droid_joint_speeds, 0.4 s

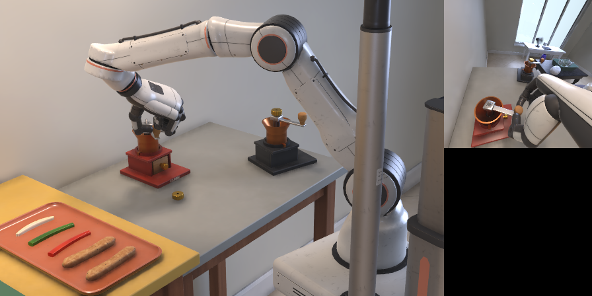R joints -34 30 75 -74 116 115, 636 187 145, 34 -9 -94, -34 -94 -3, 7, tips 25 45 154, 26 84 157, 9 64 89, -14 61 79, -31 59 72. Torso joints 401. Camera -890 1081 866, 74 -54 -40, -59 -80 -3

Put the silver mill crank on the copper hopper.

[0.00, 0.00, 0.00, 0.00, 0.00, 0.00, 0.95, -0.005, -0.031, 0.012, -0.005, 0.029, 0.014, 0.000, 0.000, 0.000, 0.000, 0.000, 0.000, 0.000, 0.000, 0.000, 0.000]
